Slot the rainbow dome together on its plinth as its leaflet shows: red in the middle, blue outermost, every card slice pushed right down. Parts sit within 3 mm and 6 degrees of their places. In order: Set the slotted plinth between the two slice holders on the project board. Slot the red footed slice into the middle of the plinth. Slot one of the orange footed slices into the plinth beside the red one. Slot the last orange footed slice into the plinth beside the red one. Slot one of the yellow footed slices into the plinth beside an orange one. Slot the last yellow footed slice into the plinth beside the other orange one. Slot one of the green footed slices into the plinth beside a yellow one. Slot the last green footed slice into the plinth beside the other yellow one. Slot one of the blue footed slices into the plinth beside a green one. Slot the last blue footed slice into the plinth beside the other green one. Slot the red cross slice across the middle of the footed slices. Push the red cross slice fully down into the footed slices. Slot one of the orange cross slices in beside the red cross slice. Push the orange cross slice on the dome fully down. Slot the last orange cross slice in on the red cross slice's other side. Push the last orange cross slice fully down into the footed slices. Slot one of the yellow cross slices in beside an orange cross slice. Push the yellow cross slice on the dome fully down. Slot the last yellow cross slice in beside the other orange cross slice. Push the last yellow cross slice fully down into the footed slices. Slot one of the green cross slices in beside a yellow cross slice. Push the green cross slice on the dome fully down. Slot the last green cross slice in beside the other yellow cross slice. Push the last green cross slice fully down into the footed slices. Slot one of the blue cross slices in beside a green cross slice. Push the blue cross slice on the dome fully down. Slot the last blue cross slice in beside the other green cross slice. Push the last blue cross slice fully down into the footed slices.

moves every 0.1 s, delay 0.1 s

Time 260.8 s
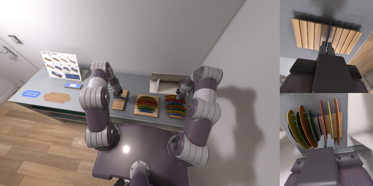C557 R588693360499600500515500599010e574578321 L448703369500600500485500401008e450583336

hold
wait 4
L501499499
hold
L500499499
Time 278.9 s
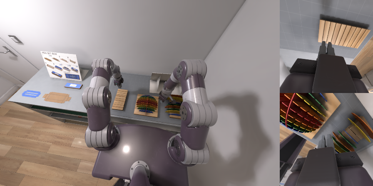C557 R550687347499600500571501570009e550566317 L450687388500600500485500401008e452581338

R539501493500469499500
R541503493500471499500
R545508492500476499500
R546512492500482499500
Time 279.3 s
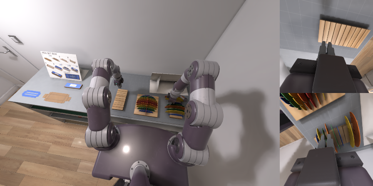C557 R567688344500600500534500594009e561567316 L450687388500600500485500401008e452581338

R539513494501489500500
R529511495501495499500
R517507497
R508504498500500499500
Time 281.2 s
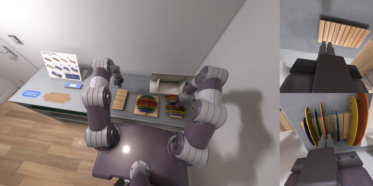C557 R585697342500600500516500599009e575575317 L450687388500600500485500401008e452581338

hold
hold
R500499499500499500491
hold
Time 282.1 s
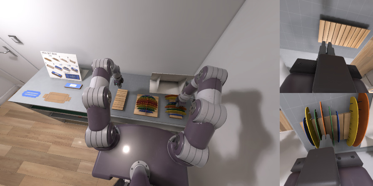C557 R584697342500600500515500599001e575575317 L450687388500600500485500401008e452581338

R491462500
R483455501500503500500
R474455503500507500500
R465465504499514500500
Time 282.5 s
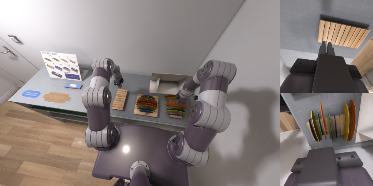C557 R580681343501600501518499598001e570564312 L450687388500600500485500401008e452581338

R457479506499522501500
R453490506500528501500
R453497506500531501500
R453499506500532501500
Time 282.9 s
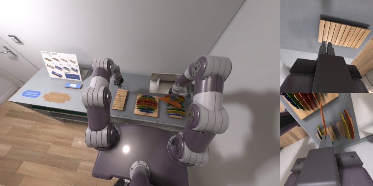C557 R562673345501600501549499587001e558556309 L450687388500600500485500401008e452581338

R454499506500531501500
R454500506500531501500
R454500505500531501500
R453500506500532501500
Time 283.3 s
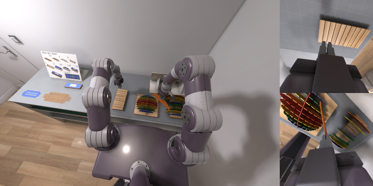C557 R543673349501600500582499557001e546557310 L450687388500600500485500401008e452581338

R453500506500532501500
R454500506500531501500
R455499506501531501500
R459501505501528501500
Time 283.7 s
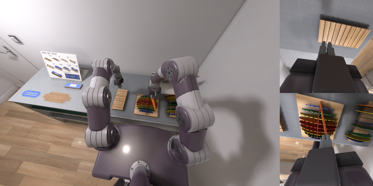C557 R525673351500600500598500520001e535559311 L450687388500600500485500401008e452581338

R467503504500522501500
R478504502500515501500
R489504500500508501500
R496503500501504501500
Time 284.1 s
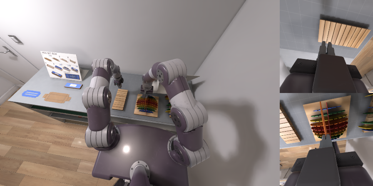C557 R511674353500600500599500487001e527563312 L450687388500600500485500401008e453581338

hold
hold
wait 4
R502499498
hold
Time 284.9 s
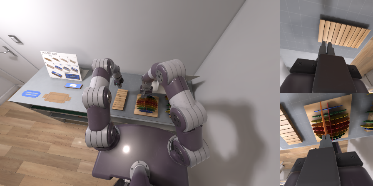C557 R510675354499600500599501484001e527564312 L450687388500600500485500401008e453581338

hold
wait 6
R501501498
R501504497
R501506498
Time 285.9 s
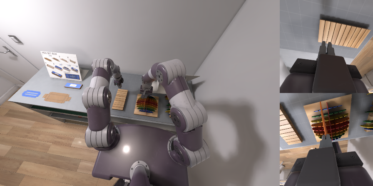C557 R510676353499600500599501484001e527564312 L450687388500600500485500401008e453581338

R501508499
R501510499
R501510498
R501510498
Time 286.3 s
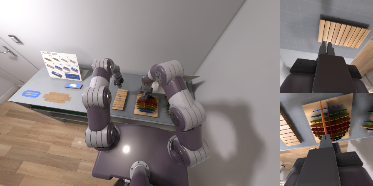C557 R510679353499600500599501484001e526566313 L450687388500600500485500401008e453581338

R501511499
R501511499
R501511499
R500511499
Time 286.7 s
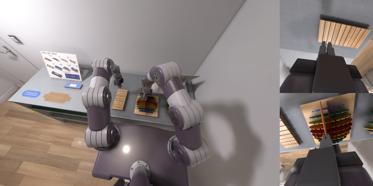C557 R510684353499600500599501484001e525569315 L450687388500600500485500401008e453581338

R500511499
R501511499
R501510499
R501508499
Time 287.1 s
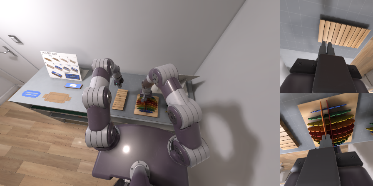C557 R510689353499600500599501484001e525573317 L450687388500600500485500401008e453581338

R501506498
hold
hold
hold
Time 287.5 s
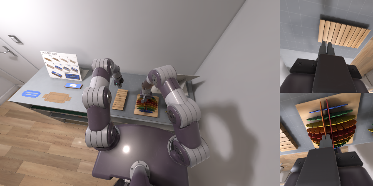C557 R510692353499600500599501484001e524575318 L450687388500600500485500401008e453581338

R501499499500500500510
R501499499500500500508
hold
hold
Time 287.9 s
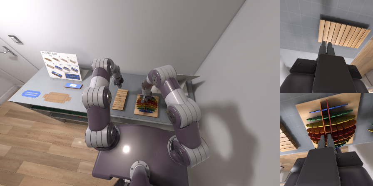C557 R510692353499600500599501484009e524575318 L450687388500600500485500401008e453581338

R500497499
R500493499
R497493499
R492497500
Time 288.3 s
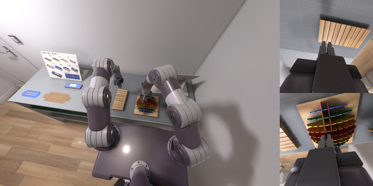C557 R510691353499600500599501483009e524575318 L450687388500600500485500401008e453581338

R491502500
R495505500
R499505499
R501505499
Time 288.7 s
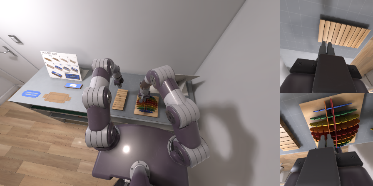C557 R507692354500600500599500484009e523576318 L450687388500600500485500401008e453581338

hold
R501501498
hold
hold
R502493499
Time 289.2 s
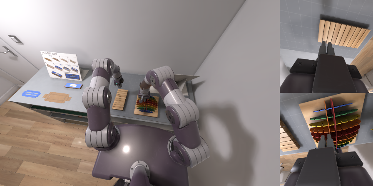C557 R507693354500600501599501484009e522577318 L450687388500600500485500401008e453581338

R503486499500498500500
R510486501500493501500
R520490502500487500500
R533495505500479500500
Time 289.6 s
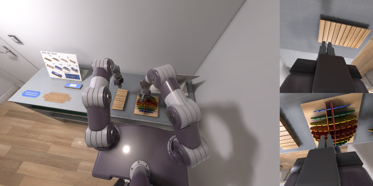C557 R509689354499600500599501488009e524573317 L450687388500600500485500401008e453581338

R542498508500472500500
R546499509500469500500
R546499509500469499500
R547499508500468499500
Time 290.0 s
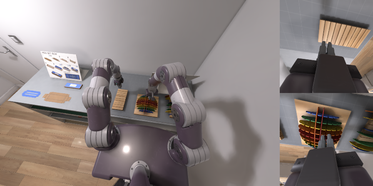C557 R524688357499600500597501525009e534572319 L450687388500600500485500401008e452581338

R546500508500468499500
R546500509500468499500
R547499510500468499500
R547499510500469499500
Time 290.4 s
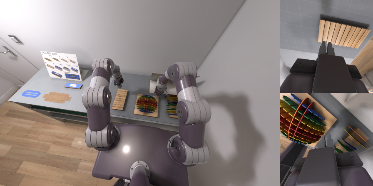C557 R544688361499600500575501566009e546573321 L450687388500600500485500401008e452581338

R547500509501469499500
R549501510501470500500
R551503511500473500500
R552508511500479499500
